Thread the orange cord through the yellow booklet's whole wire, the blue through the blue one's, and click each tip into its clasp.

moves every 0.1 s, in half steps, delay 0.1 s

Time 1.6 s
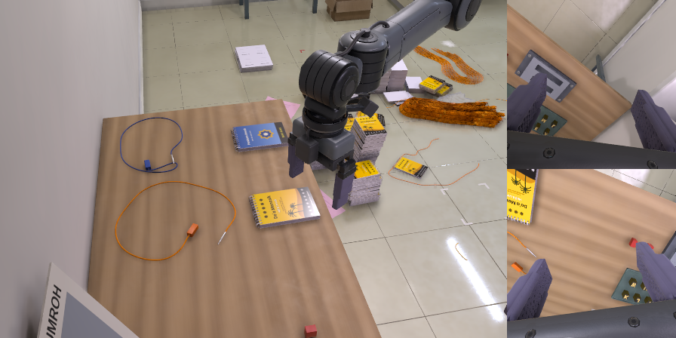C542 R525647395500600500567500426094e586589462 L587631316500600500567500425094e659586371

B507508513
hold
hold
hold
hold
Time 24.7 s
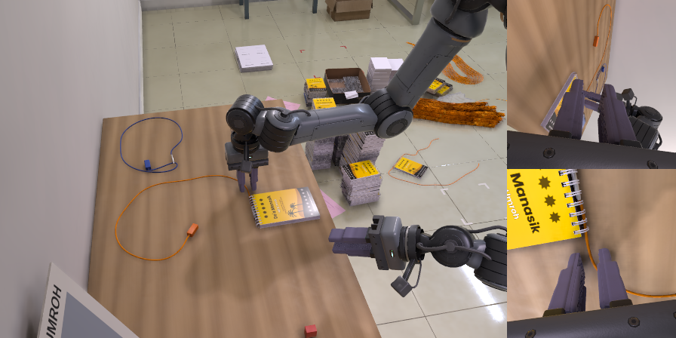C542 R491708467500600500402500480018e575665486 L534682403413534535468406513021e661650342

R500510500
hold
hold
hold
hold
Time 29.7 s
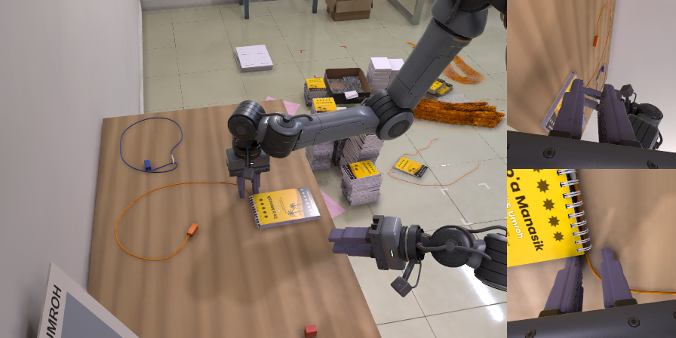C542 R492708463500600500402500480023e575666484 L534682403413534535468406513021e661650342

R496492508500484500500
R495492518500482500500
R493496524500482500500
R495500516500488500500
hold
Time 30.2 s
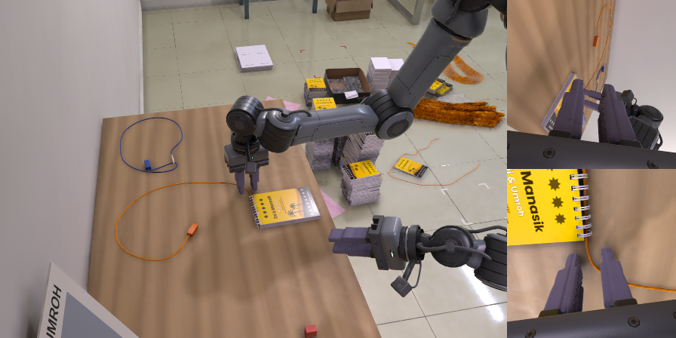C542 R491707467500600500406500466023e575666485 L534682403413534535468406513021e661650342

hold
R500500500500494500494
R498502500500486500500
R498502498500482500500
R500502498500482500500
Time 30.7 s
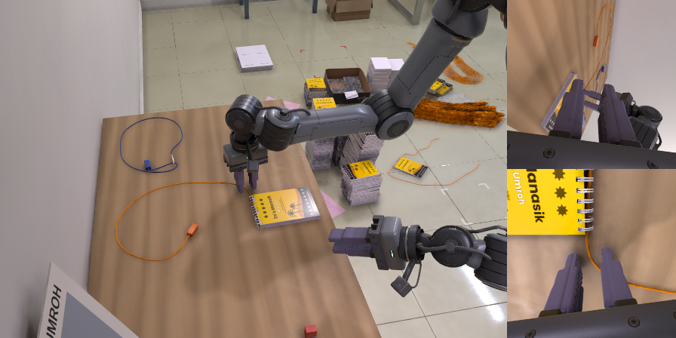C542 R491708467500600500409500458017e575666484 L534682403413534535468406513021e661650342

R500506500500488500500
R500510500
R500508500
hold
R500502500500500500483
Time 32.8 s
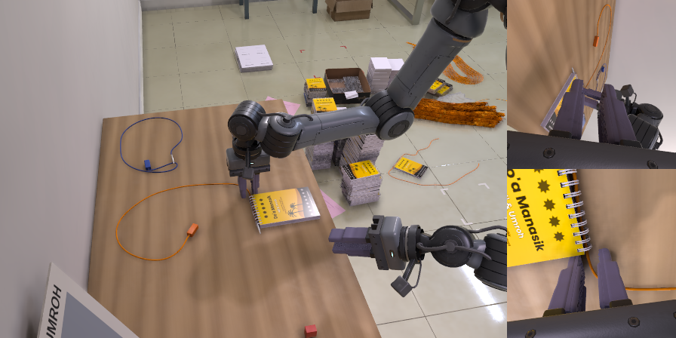C542 R492708463500600500402500480018e575666485 L534682403413534535468406513021e661650342

R498492500
R500482498
R503476480
R507478455
R514486427
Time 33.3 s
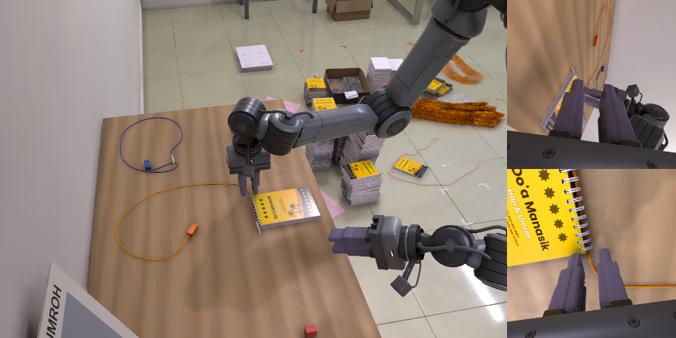C542 R493704458500600500402500480018e573665485 L534682403413534535468406513021e661650342

R519496413
R519502417
R516502429
R511500443
R507500457
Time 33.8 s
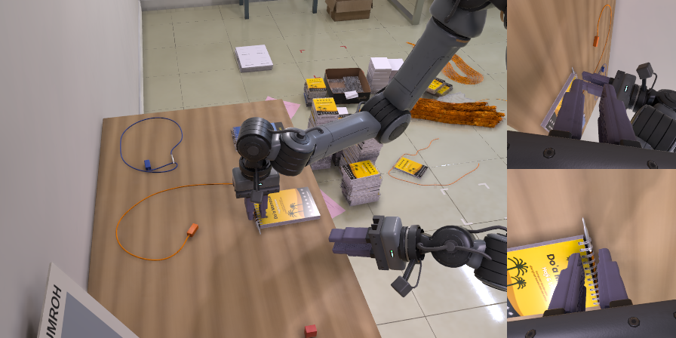C542 R497704436500600500402500480018e571664479 L534682403413534535468406513021e661650342

R505500478
R504500494
hold
hold
hold
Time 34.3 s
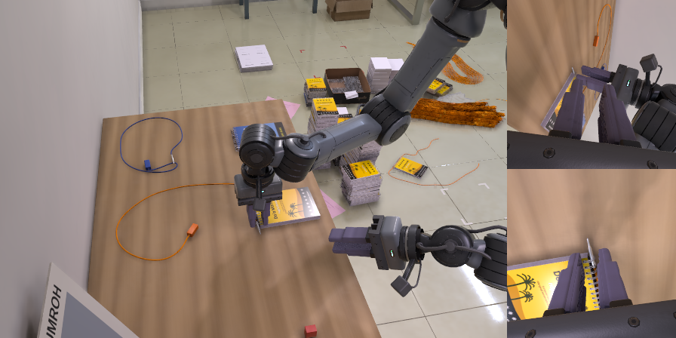C542 R498704435500600500402500480018e571664477 L534682403413534535468406513021e661650342

hold
hold
hold
hold
R505506482500496500500
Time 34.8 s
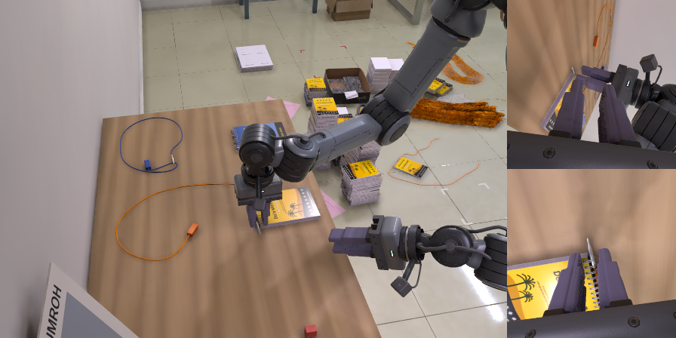C542 R498704435500600500402500480018e571664477 L534682403413534535468406513021e661650342

R508512465500494500500
R506522472
R501526490
R500520500
hold
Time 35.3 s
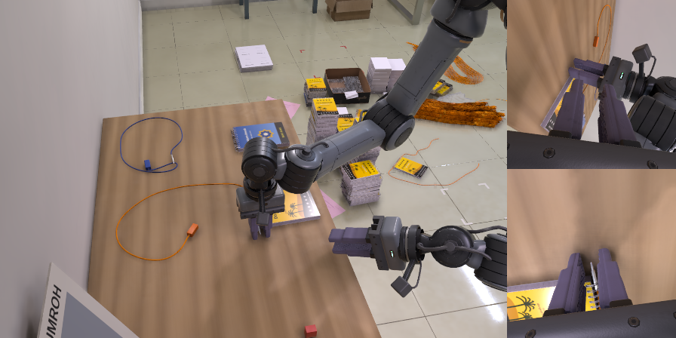C542 R499709430500600500403500477018e573664473 L534682403413534535468406513021e661650342

hold
R500500500500500500482
hold
hold
hold
hold
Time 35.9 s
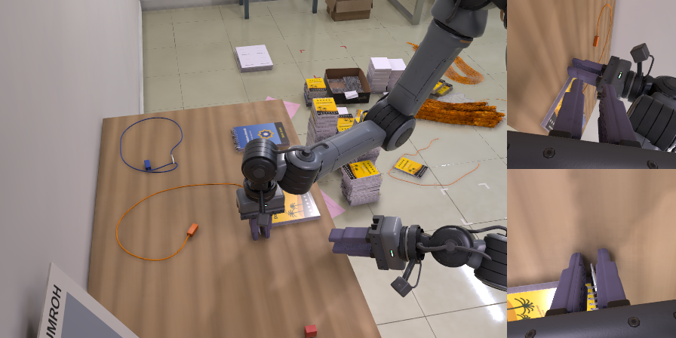C542 R499709430500600500403500477003e573664473 L534682403413534535468406513021e661650342

hold
hold
hold
R505500476
R511498449500502500500
R514498437500504500500
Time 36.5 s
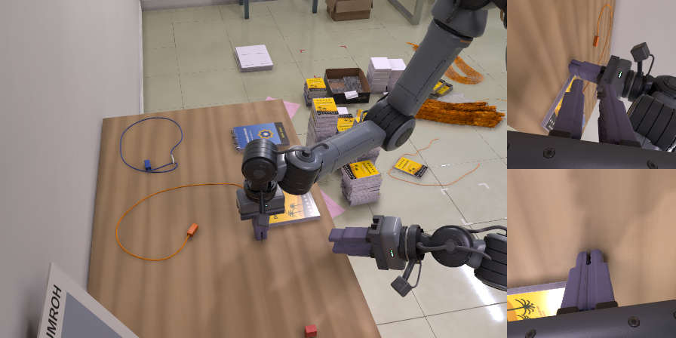C542 R500709425500600500402500478002e572664471 L534682403413534535468406513021e661650342

R512500439
R511502451
R508500463500502500513
R505500480
R502500492
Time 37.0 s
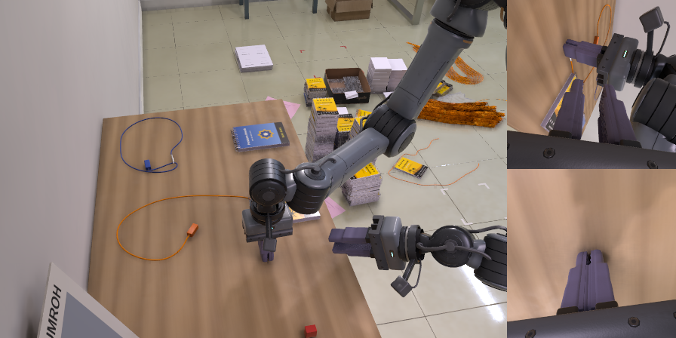C542 R502709413500600500402500480002e571662464 L534682403413534535468406513021e661650342

hold
hold
hold
hold
hold
hold
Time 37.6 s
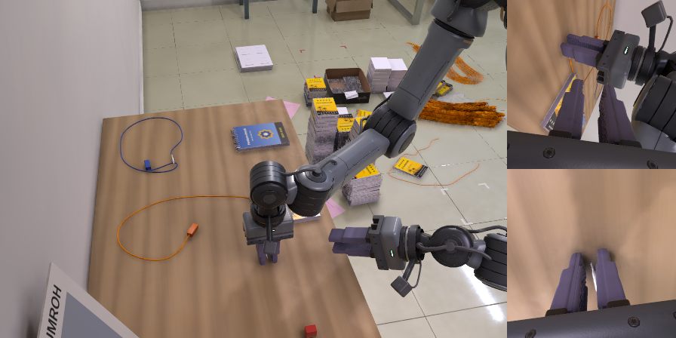C542 R503709413500600500402500480015e571662464 L534682403413534535468406513021e661650342

hold
R500500502
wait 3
R500474504
R497450512
R487458547500508500500
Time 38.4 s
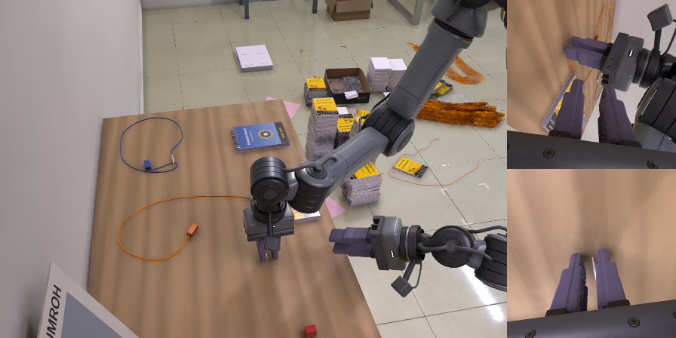C542 R502702415500600500402500480015e569662467 L534682402413534535468406513021e661650342

R483480581500516500500
R482496599500518500500
R480500601500518500500
R478500599500518500500
R478500599500518500500
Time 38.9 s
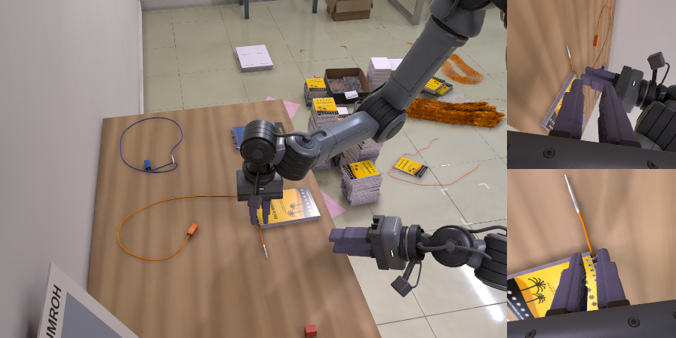C542 R496701442500600500400500498015e569663481 L534682403413534535468406513021e661650342

R478502601500518500500
R478502601500518500500
R478502599502518500500
R478500599502518500500
R478500601500518500500
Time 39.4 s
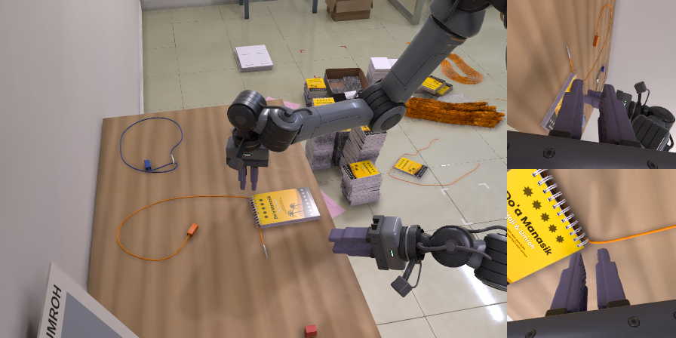C542 R491701467500600500401500513015e571663491 L534682403413534535468406513021e661650342

R480502601500518500500
R480502601502518500500
R478500599502518500500
R478500599500518500500
R478500599500518500500
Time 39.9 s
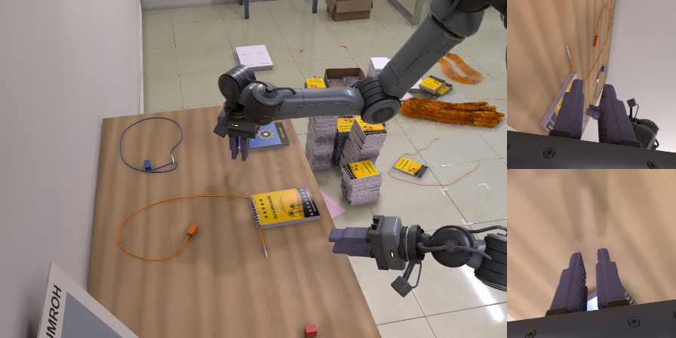C542 R485701495500600499405500530015e569661496 L534682403413534535468406513021e661650342

R478500599502518500500
R478500599502518500500
R480500597500518500500
R481500591500518502500
R483500579502514502500
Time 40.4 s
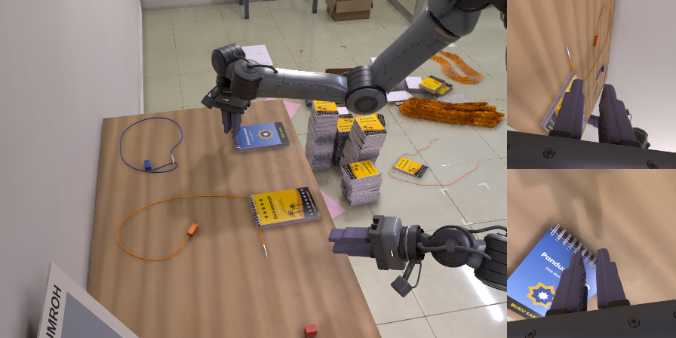C542 R479701525500600499412500548015e561656500 L534682403413534535468406513021e661650342

R486500567502512500500
R489500553500510500500
R490500539500506500500
R495500522502504500500
hold
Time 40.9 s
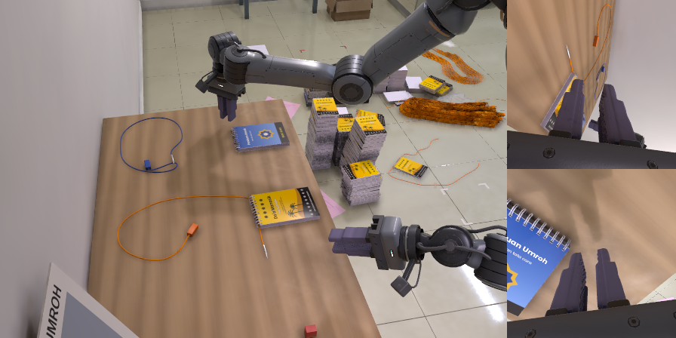C542 R477701535500600500415500553015e555652502 L534682403413534535468406513021e661650342

hold
hold
B499499500
B496497504
B490492512
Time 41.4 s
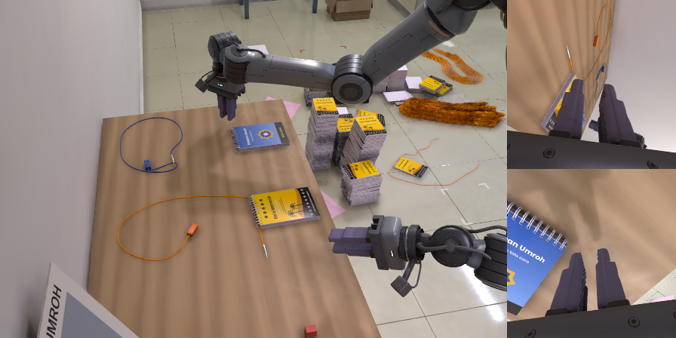C542 R476701535500600500415500553015e555652503 L534682403413534534468406513021e662650343

B482486522
B475479531
B468474538
B463469545
B458465551
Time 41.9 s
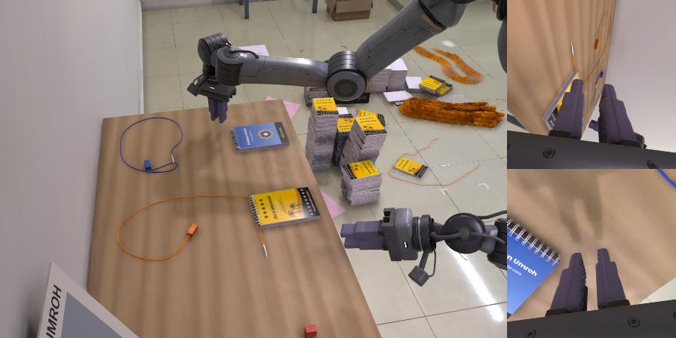C542 R467702531500600500409500540015e551652509 L543682408409534522467406508021e676650363

B455461556
B452458560
B450456562
B449456563
B449456563
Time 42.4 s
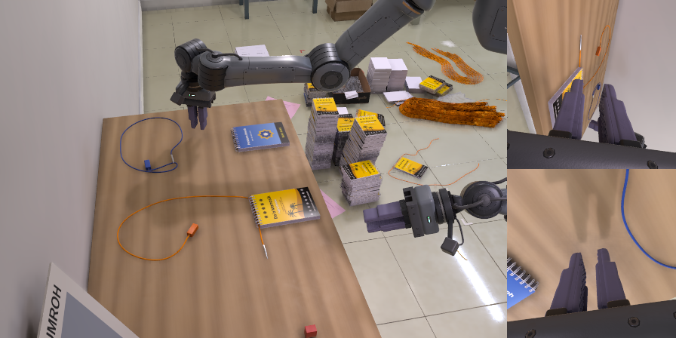C542 R453702521500600500402500518015e540652518 L556682419406534500466406500021e695650406

B451457562
B453459559
B456461555
B460465549
B464470543
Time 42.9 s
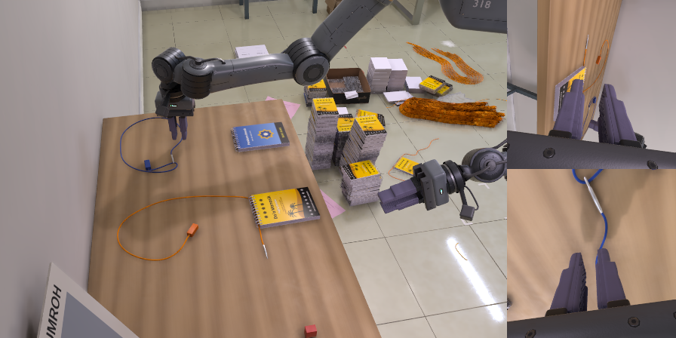C542 R443701510500600500400500498015e527652525 L563682430408534482466406493021e703650449

B470476537
B477481529
B483486521
B490493512
hold
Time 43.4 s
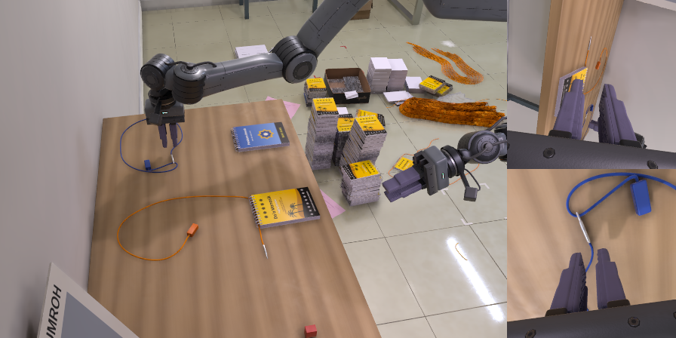C542 R439701504500600500401500488015e521652527 L567682436410534472467406490021e704650469

hold
hold
hold
hold
hold
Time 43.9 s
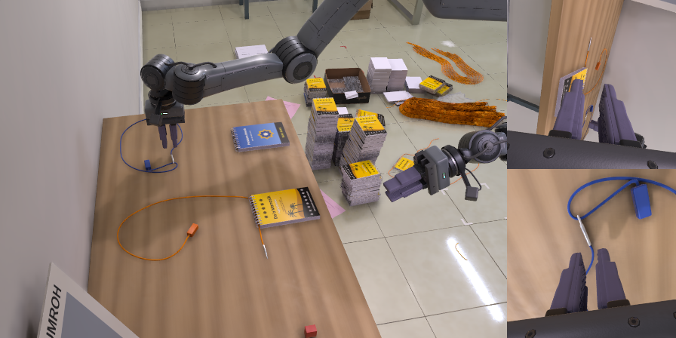C542 R439701503500600500401500488015e522652527 L567682436410534472467406490021e704650469

hold
hold
hold
R502518498500498500500
R502534498500494500500
R504536498
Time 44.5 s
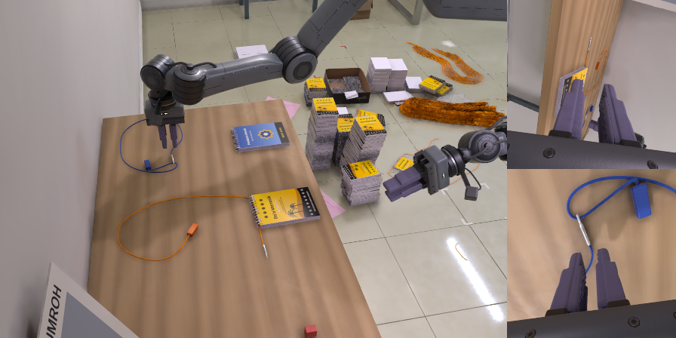C542 R440705503500600500401500486015e522652525 L567682436410534472467406490021e704650469

R502530500
R500516500
hold
hold
R500502500500500500485
hold
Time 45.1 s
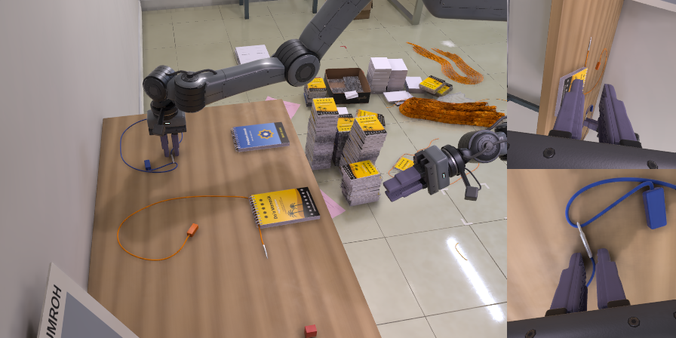C542 R440709503500600500401500486015e523652524 L567682436410534472467406490021e704650469

hold
hold
hold
hold
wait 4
R513486515
